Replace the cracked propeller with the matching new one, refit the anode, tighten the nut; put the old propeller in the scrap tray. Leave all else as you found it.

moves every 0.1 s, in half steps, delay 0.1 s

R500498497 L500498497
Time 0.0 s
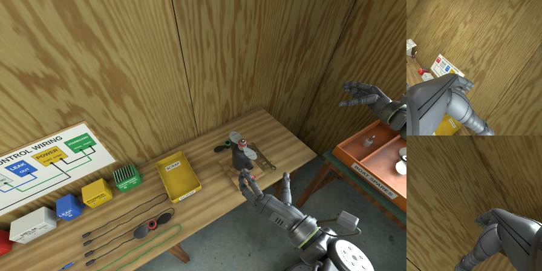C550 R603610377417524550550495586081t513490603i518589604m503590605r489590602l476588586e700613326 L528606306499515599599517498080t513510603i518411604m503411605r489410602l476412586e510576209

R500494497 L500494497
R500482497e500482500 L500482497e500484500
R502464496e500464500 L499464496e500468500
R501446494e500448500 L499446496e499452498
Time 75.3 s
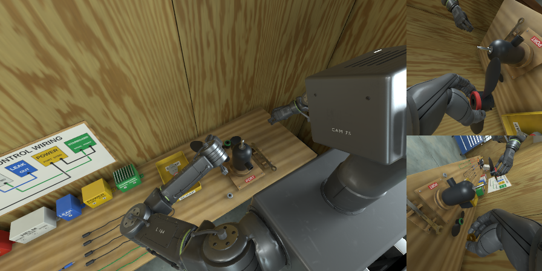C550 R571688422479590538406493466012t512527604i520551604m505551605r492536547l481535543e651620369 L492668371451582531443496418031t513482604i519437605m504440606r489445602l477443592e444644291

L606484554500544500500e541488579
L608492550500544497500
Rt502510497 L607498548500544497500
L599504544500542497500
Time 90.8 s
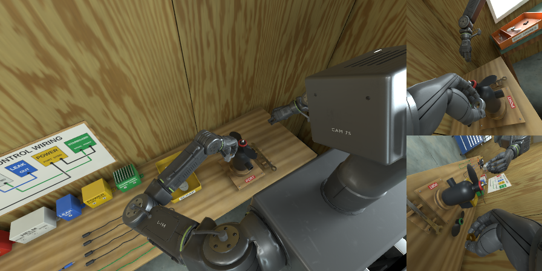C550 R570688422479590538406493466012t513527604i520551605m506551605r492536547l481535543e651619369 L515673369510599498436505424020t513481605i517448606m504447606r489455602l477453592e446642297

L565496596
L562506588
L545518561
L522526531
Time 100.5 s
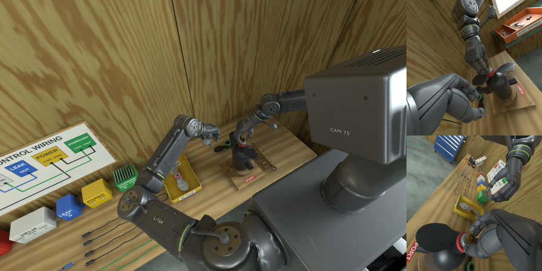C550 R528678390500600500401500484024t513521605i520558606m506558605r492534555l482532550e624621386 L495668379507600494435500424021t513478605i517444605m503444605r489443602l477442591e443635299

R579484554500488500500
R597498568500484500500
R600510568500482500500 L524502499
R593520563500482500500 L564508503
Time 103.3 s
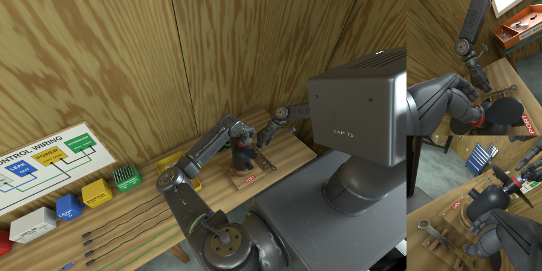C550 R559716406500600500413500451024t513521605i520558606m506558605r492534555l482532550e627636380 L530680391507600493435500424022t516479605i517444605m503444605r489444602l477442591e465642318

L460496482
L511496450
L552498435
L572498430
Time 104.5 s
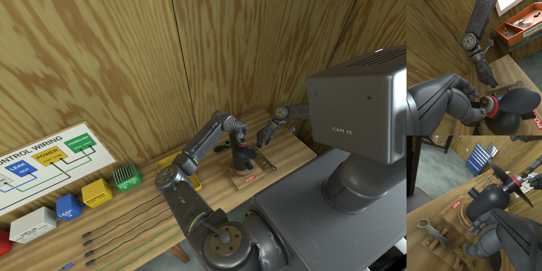C550 R559716407500600500413500451024t513521605i520558606m506558605r492534555l482532550e627635380 L525680393507600494435500424022t514479605i517444605m503444605r489444602l477442591e463641318

L552498435
L574498431
L568500450e512508506
L541500495
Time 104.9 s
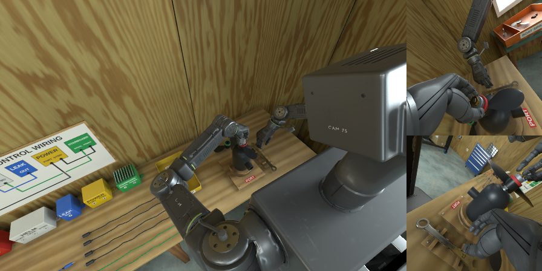C550 R559716407500600500413500451024t513521605i520558606m506558605r492534555l482532550e628635380 L531679385507600494435500424023t512478605i517443605m503441606r488440603l477442591e462644315

L514500527
L502502530
hold
hold
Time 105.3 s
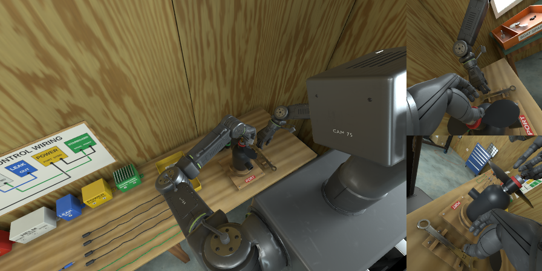C550 R559716406500600500413500451024t513521605i520558606m506558605r492534555l482532550e628636380 L535680387507600494435500424021t512478605i517444605m503444605r489444602l477442591e465643318

hold
hold
hold
hold
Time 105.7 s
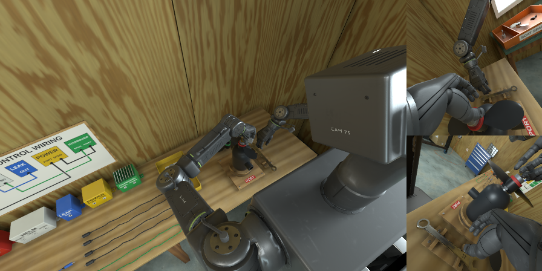C550 R559716406500600500413500451024t513521605i520558606m506558605r492534555l482532550e628635380 L535680387507600494435500424021t512478605i517444605m503444605r489444602l477442591e465643318

R497498500 L498498497
L498498497
hold
hold
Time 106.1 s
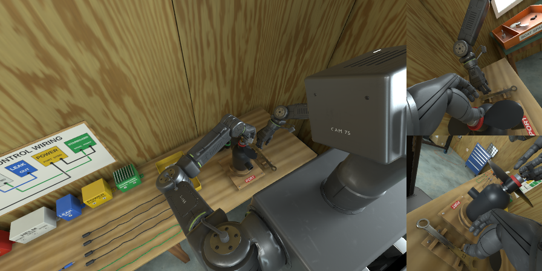C550 R559716407500600500413500451024t513521605i520558606m506558605r492534555l482532550e627636380 L534680387507600494435500424021t512478605i517444605m503444605r489444602l477442591e465643318

hold
L464498526
L432498550
L420498539
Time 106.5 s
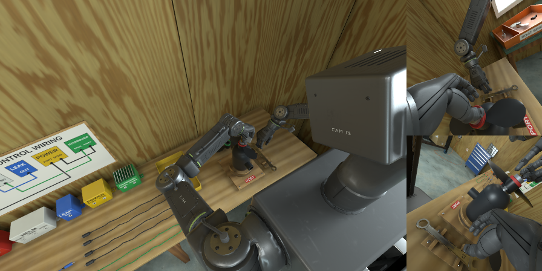C550 R559716407500600500413500451024t513521605i520558606m506558605r492534555l482532550e627636380 L532680389507600494435500424021t513478605i517444605m503444605r489444602l477442591e465642318

L437496502
L485498466
L532498442
L565498433
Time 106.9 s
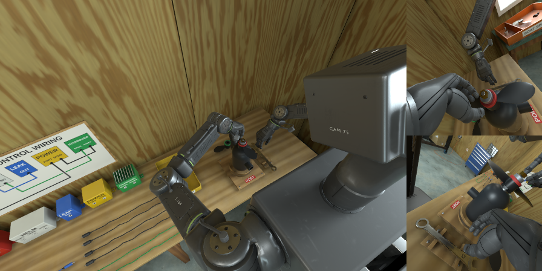C550 R558716407500600500413500451024t513521605i520558606m506558605r492534555l482532550e627636380 L523680390507600494435500424021t512478605i517444605m503444605r489444602l477442591e461641316

L578500433
L558500470i501507499
L525502517i501501500
L472500560
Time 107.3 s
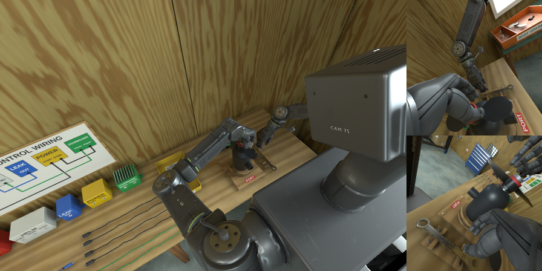C550 R559716406500600500413500451024t513521605i520558606m506558605r492534555l482532550e628635380 L534680383507600494435500424021t512478604i518445605m503444605r489443602l477442591e462644315

L434502576i500499500
L424500548
L440496507
R499498496 L488496467
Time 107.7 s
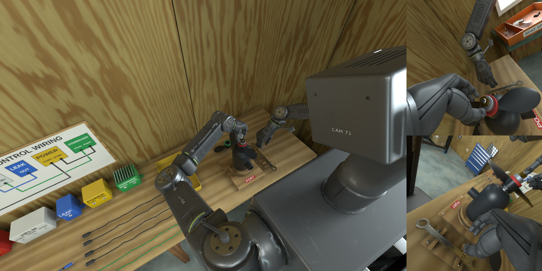C550 R559716407500600500413500451024t513521605i520558606m506558605r492534555l482532550e627636380 L525680393507600493435500424022t513479605i518444605m503444605r489444602l477442591e464641318

L535496442e487506485
L565498433
L574500436
L552500469i500504500
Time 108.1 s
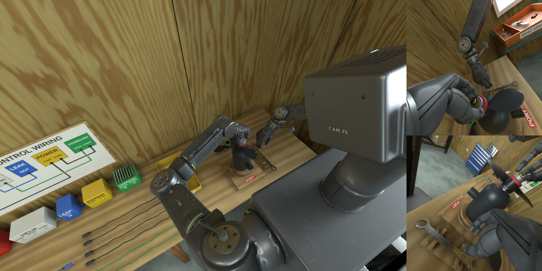C550 R559716407500600500413500451024t513521605i520558606m506558605r492534555l482532550e628636380 L530680386507600495435500424024t512478605i518442605m503440606r489443602l477442591e461642315

L519502513i500501500
L469502555
L433502571
L425500547
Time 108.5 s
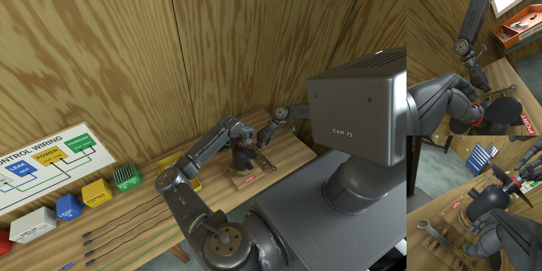C550 R559716406500600500413500451024t513521605i520558606m506558605r492534555l482532550e627636380 L531680389507600494435500424021t512478604i518444605m503444605r489444602l477442591e464643317

L443496510
L490496470
L536496444
L565498433
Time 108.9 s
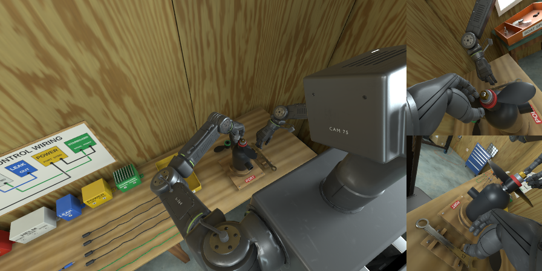C550 R559716407500600500413500451024t513521605i520558606m506558605r492534555l482532550e627636380 L524680391507600494435500424021t512478605i517443605m503444605r489444602l477442591e461641316

L572500435
L552502469
L518502514
L470500557e514478527
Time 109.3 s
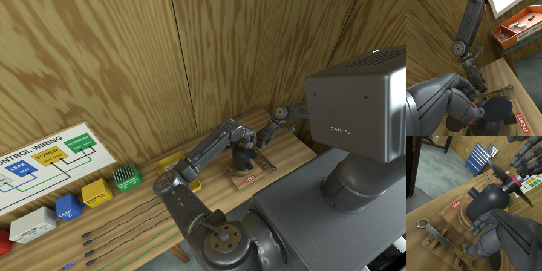C550 R559716406500600500413500451024t513521605i520558606m506558605r492534555l482532550e628636380 L534680384507600494435500424021t512478605i518444605m503444605r489443602l477442591e463644316

L433500571
L425500547
L442496508
L489496468
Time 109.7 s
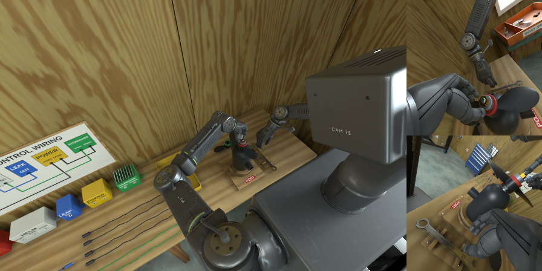C550 R559716407500600500413500451024t513521605i520558606m506558605r492534555l482532550e627636380 L524680393507600494435500424021t513478605i518444605m503444605r489444602l477442591e462640317

R499504496 L536496444
R501536494 L568498433
R502574496 L575496433
R502600493 L553480447
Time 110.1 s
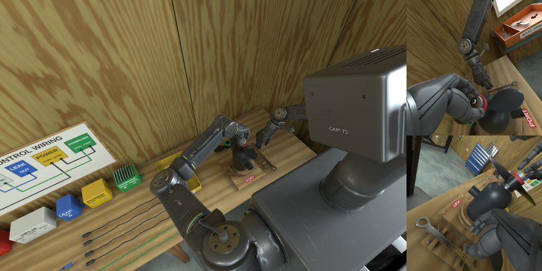C550 R559720407500600500413500451024t513521605i520558606m506558605r492534555l482532550e627637380 L530680386507600495435500424024t512478605i518442605m502440606r489443602l477442591e461642315

R501602492 L519460471502502499500
R500576493 L469448512511506492500
R498548497 L432452542521512485500
R499526498 L404458562532516479500
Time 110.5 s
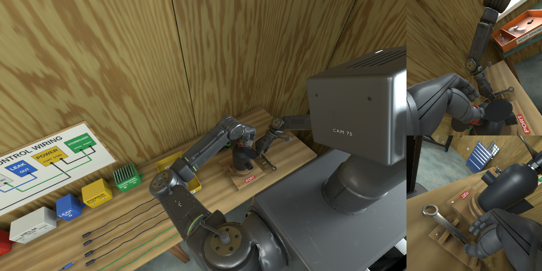C550 R559736406500600499413500451024t513521605i520558606m506558605r492534555l482532550e619647377 L532673383509600498434504425021t512478605i518444605m503444605r489444602l477442591e460642315

R499516498 L394462568535518477500
R500510497 L389462569539516476500
L395466567538516477500
L427476546527510483500
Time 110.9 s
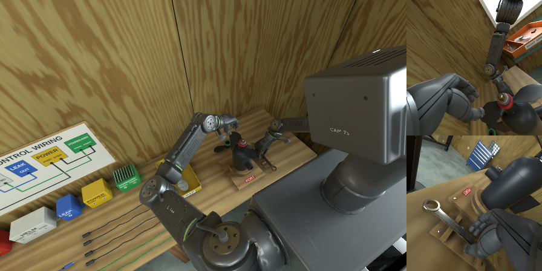C550 R559739406500600500413500451024t513521605i520558606m506558605r492534555l482532550e616649376 L512666397525595518428531438021t512478605i518444605m503444605r489444602l477442591e454642309

L462488523
hold
L499498498501500502500
hold
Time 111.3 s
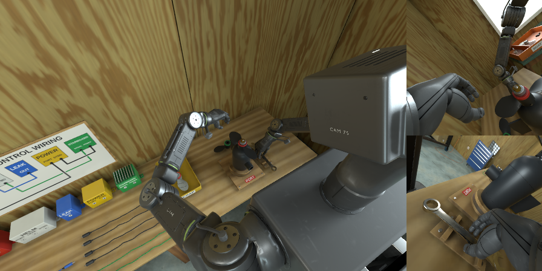C550 R559739406500600500413500451024t513521605i520558606m506558605r492534555l482532550e616649376 L507665401530593523429538441021t512478605i518444605m503444605r489444602l477442591e454642308

hold
hold
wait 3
Rt500504500i500496500m500498500
Rt500506500i500494500m500495500
